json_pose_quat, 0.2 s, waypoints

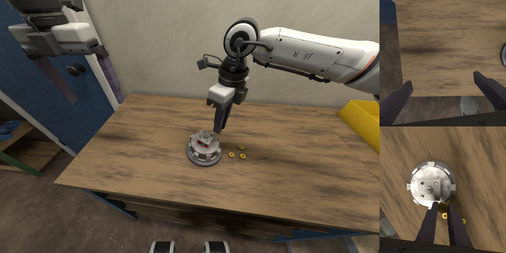R 457 -103 138, 0 0 -100, 74 -68 0, 20. L 463 270 252, 0 0 -100, 0 -100 0, 128. Base. Head 0 46. Camera 151 0 455, 70 0 -72, 0 -100 0
{"right": {"position": [0.457, -0.103, 0.138], "rotation": [0.001, -0.916, -0.402, -0.001], "gripper": 0.020}, "left": {"position": [0.463, 0.270, 0.252], "rotation": [0.001, 1.000, 0.000, 0.000], "gripper": 0.128}, "base": [0.000, 0.000, 0.000], "head": [-0.001, 0.799]}

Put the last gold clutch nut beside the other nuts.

{"right": {"position": [0.463, -0.150, 0.125], "rotation": [0.000, -0.945, -0.327, 0.000], "gripper": 0.000}, "left": {"position": [0.463, 0.269, 0.252]}, "head": [-0.001, 0.796]}
